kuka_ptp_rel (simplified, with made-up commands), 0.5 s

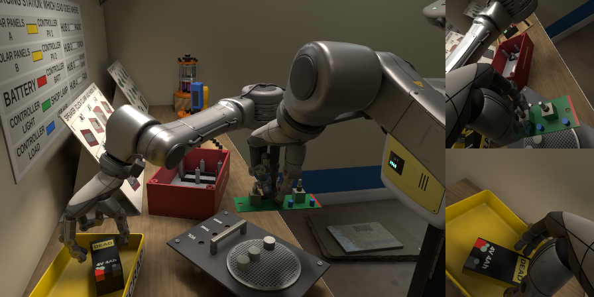R joints 93 6 -75 41 75 -64 47, 804 137 874, -17 5 -98, 96 22 -16, 59, tips 12 13 134, 26 88 136, 6 89 136, -11 44 71. L joints 60 73 -26 133 106 -75 5, 492 184 1013, 0 0 -100, -34 94 0, 8, tips 17 -38 133, 26 -65 135, 6 -60 134, -11 -46 60. Torso joints 579. Base. Camera 615 645 1271, -7 -93 -36, -100 6 2

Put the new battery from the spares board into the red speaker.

R: PTP_REL {A1 4.59, A2 8.39, A3 2.83, A4 8.60, A5 4.55, A6 -5.71, A7 -3.53}
R: GRIP(59.1)
L: PTP_REL {A1 0.11, A2 -0.15, A3 -0.14, A4 -0.06, A5 -0.11, A6 -0.06, A7 0.07}
L: GRIP(0.0)
L: SET_thumb({thumb_x 0.0, thumb_y 0.1, thumb_z -1.0})
L: SET_middle({middle_x 0.0, middle_y 0.1, middle_z -1.1})
